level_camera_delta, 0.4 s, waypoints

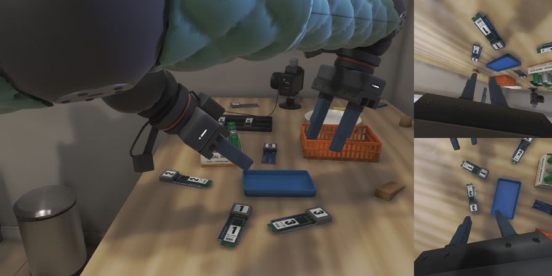R 201 227 557, -32 94 -12, -37 0 93, 53. L 45 230 492, 69 67 27, -37 0 93, 28. Base. Camera 359, -1 37 93, 100 2 0

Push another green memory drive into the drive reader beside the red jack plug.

R501502502500500500500 L501501502500500500500 B537498604
